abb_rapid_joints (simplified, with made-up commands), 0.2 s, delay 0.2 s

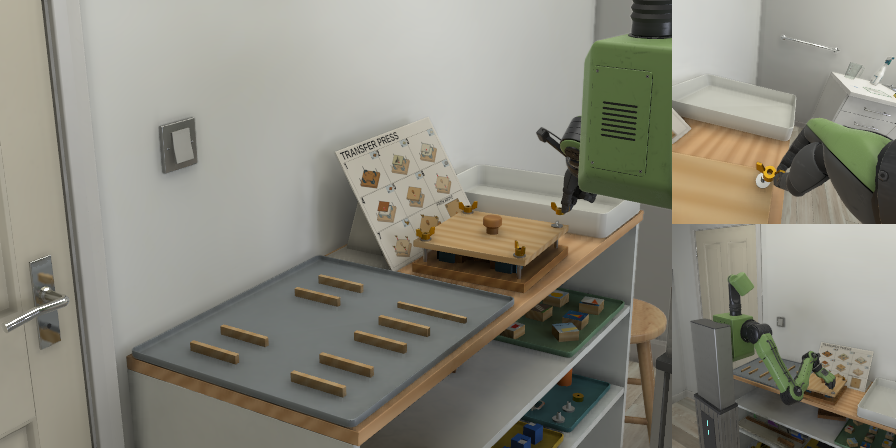R joints -5 39 126 -106 105, 415 -396 122, 35 1 -94, 1 -100 -1, 0, tips 16 39 124, 17 54 126, 7 44 66, -10 41 59. Torso joints 781. Base. Camera -665 1392 766, 67 -67 -31, -72 -70 -2
MoveAbsJ [-4.8,39.2,126.4,-106.2,105.4], v10, fine, tool0;
g_MoveTo 0.0;
Set_thumb [15.7,38.6,124.1];
Set_index [16.7,53.9,125.7];
Set_middle [6.7,43.7,66.4];
Set_ring [-9.9,41.4,58.6];
Set_torso [781.4];
Set_base [0.0,0.0,0.0];

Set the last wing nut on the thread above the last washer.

MoveAbsJ [-5.5,39.3,124.1,-101.8,105.4], v100, fine, tool0;
g_MoveTo 0.3;
Set_thumb [17.0,42.8,123.0];
Set_index [17.5,48.0,123.7];
Set_middle [6.6,43.7,66.3];
Set_ring [-9.9,41.5,58.5];
